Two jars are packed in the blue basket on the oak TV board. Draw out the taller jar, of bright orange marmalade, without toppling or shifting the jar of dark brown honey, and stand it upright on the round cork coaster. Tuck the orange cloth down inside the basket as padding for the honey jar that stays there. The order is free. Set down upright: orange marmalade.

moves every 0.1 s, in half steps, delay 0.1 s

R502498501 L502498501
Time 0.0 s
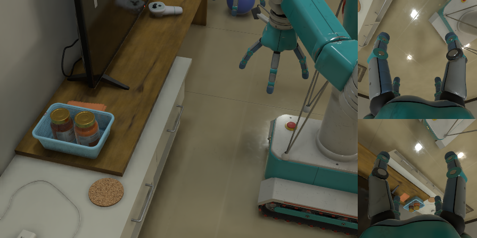C544 R548668554499600500475499403126t500427623i572500623m500572623r428500623e576622620 L559661461500600500526500597126t500573623i573500623m500427623r427500623e585621395

R502500501 L500500500
R502508501e498516499 L500508500e501496498
R501518498e498532499 L501520498e501500496
R501530498e496544499 L501532498499500498500e498518499
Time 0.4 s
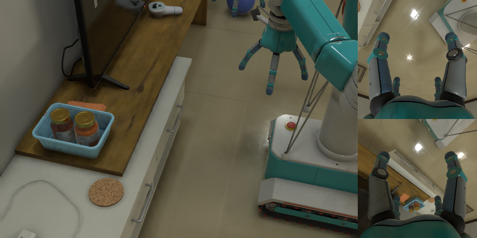C544 R548670554499600500474499403126t500427623i572500623m500572623r428500623e576624620 L559663461500600500526500597126t500573623i573500623m500427623r427500623e585621395

R500536500500500500500e496550501 L500542500499500496500e493536502
R502544501e494556500 L499552502499500496500e493548502
R502550501e494558500 L500560500500500494500e493552502
R501542498500500500500e494552500 L500554500500500494500e493548502
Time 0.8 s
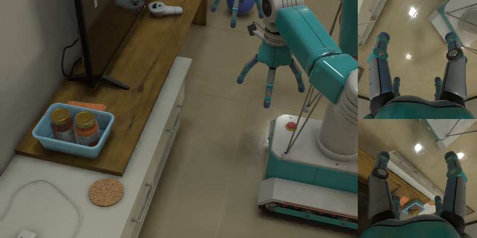C544 R548681554500600500474499403126t500427623i572500623m500572623r428500623e575637621 L558676461504600499526500597126t500573623i573500623m500427623r427500623e584631395

R502538501e493550502 L500550500499500496500e493544502
R502536501e491548502 L500548500499500496500e491544502
R500538500e491550502 L502550499497500495500e491546502
R500540500e492552500 L502550499497500495500e491546504
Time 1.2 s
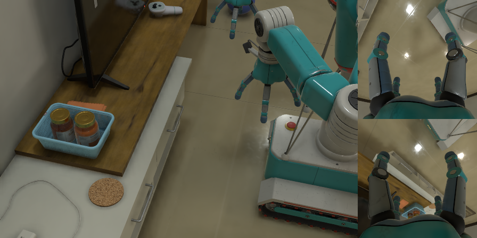C544 R548689554500600499474499403126t500427623i572500623m500572623r428500623e574646621 L558686461507600499526499597126t500573623i573500623m500427623r427500623e583638395

R502538499e491550502 L502550501499500496500e491544502
R502538499e489550501 L502550501500500494500e491546502
R500542500501500498500e489554501 L502554499498500493500e489550503
R500544500e489556501 L500556500498500493500e489552503
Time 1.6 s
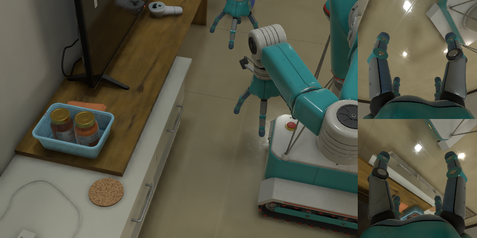C544 R548699554500600499474500403126t500427623i572500623m500572623r428500623e571660621 L559699461512599497526500597126t500573623i573500623m500427623r427500623e580651396

R502542501e489554501 L502556501498500493500e489550503
R502538499e489554501 L502554499500500494500e491548502
R500538500e489554501 L502552499500500494500e491546502
R501542498e489554501 L502556499498500493500e489550503
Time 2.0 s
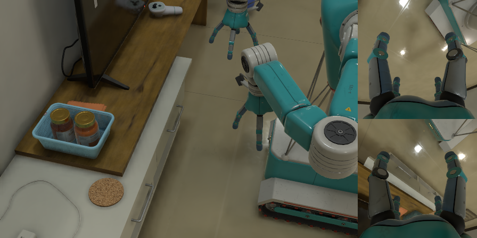C544 R548709553501600499474500403126t500427623i572500623m500572623r428500623e569671621 L559711461517598496526499597126t500573623i573500623m500427623r427500623e578661396

R502542501e489554501 L504558499498500493500e488552505
R502538501e489552501 L504552499498500493500e489548503
R502538501e489552501 L504552499498500493500e489548503
R501538498e489552501 L502552499498500493500e489546503
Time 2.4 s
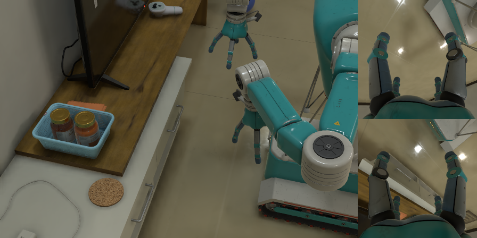C544 R548717554501600499474500403126t500427623i572500623m500572623r428500623e567680622 L560722461522597494526500597126t500573623i573500623m500427623r427500623e576669397

R501534498e488550499 L504550499498500493500e489546503
R501534498e488550499 L504548499498500491500e489546503
R502536501499500502500e487550501 L504550499498500491500e491546502
R502530501e485548500 L504544499500500494500e491542502
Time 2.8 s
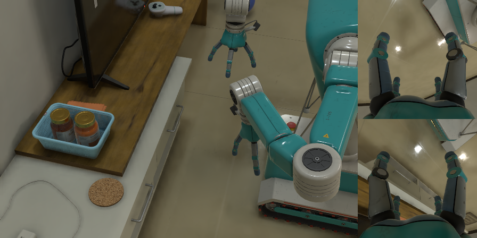C544 R548726553500600499474499403126t500427623i572500623m500572623r428500623e564693622 L560736460529595492526500597126t500573623i573500623m500427623r427500623e574682398

R500520500e486542498 L504532499499500496500e492534500
R500510500502500501500e491526495 L502520499
hold
hold
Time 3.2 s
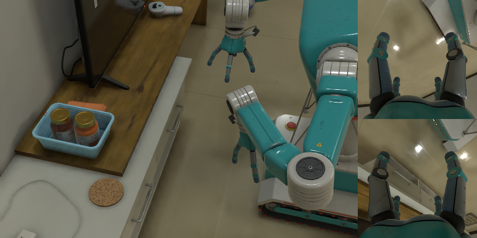C544 R548729554499600500474500403126t500427623i572500623m500572623r428500623e561699621 L561740460531595492526500597126t500573623i573500623m500427623r427500623e573686398

L502500501
hold
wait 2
Li504500498r496500498
Li511500494r489500494
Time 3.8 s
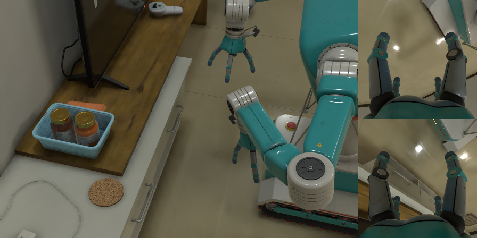C544 R548729554500600500474500403126t500427623i572500623m500572623r428500623e561699621 L561741460531595492526500597126t500573623i573500623m500427623r427500623e573686398

Li516500491r484500491
Li519500488r481500488
hold
Li509500493r491500493
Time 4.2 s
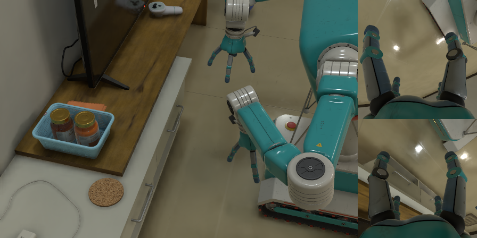C544 R548730554500600500474500403126t500427623i572500623m500572623r428500623e561699621 L561741460531595492526500597126t500573623i592500612m500427623r408500612e573686398

hold
hold
L484494504501500502500t500496500m500504500
L462492508500500506500t500488500m500512500
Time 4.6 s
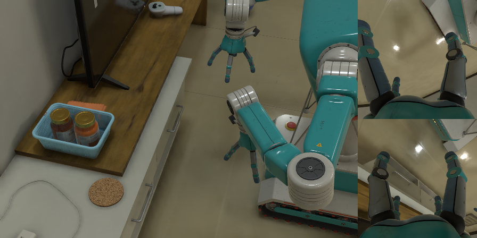C544 R548730554500600500474500403126t500427623i572500623m500572623r428500623e561699621 L561741461531595492526500597126t500573623i596500609m500427623r404500609e573686398

L441488513502500509500m500512500
L425484517503500513500t500490500m500511500e460488516
L411482521504500516500t500493500m500511500e455492521
L402482523505500518500t500494500m500511500
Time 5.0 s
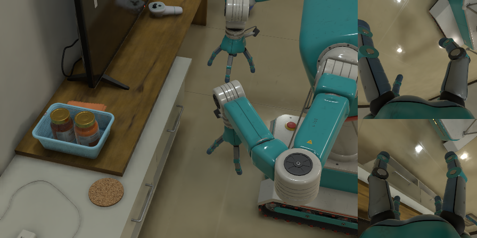C544 R548730554500600500474500403126t500427623i572500623m500572623r428500623e561699621 L544738464522597494526500597103t500559623i596500609m500442624r404500609e564686402

L398482524505502518500t500495500m500509500e455512529
L402480523503500518500t500494500m500504500e455500529
L400480522503500518500m500500499
L400482522505500518500t500494500i499500501m500515498r501500501
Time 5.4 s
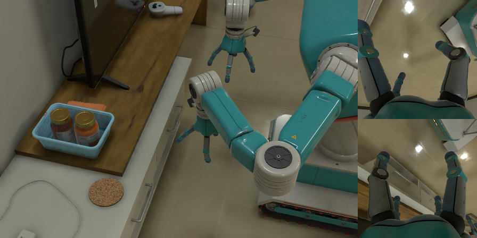C544 R548730554500600500474500403126t500427623i572500623m500572623r428500623e561699621 L525734469511599497526500597090t500553623i596500609m500450623r404500609e556687407

L400480522505500520500t500501500i501500500m500501500r499500500
L400480522505500520500t500498499
L400482524503502518500t500499500
L400480524503502518500
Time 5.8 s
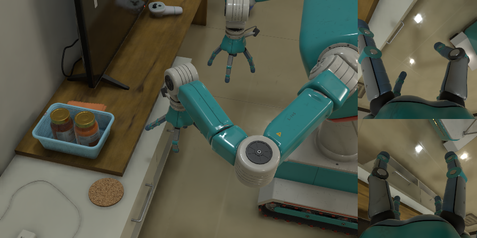C544 R548730554500600500474500403126t500427623i572500623m500572623r428500623e561699621 L502731474498600501526500597084t500550623i596500608m500453623r404500608e547691415

L400480522505500518500
L400480522505500520500
L402482523505500520500
L400480522505500518500
